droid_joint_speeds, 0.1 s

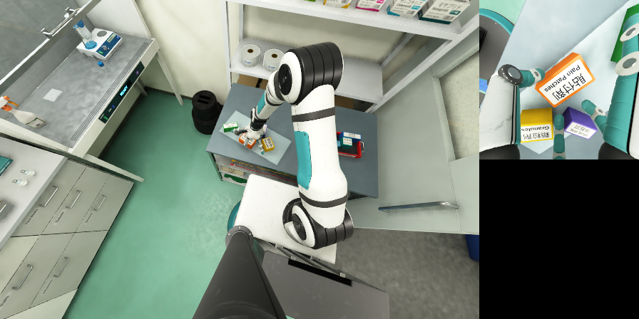R joints -32 47 112 15 16 38, 462 278 75, 4 11 -99, 94 -34 0, 80, tips 0 -48 147, 113 -37 129, 28 39 147, -28 39 147, -109 -35 133. Torso joints 861. Base. Camera -4 206 931, 34 11 -93, 30 -95 0

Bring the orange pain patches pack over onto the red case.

[0.00, 0.21, -0.09, 0.11, -0.11, -0.16, 0.52, 0.000, 0.025, 0.000, 0.000, 0.000, 0.000, -0.015, -0.020, 0.000, 0.015, -0.020, 0.000, 0.000, 0.000, 0.000, 0.001, 0.000, 0.000, 0.00]
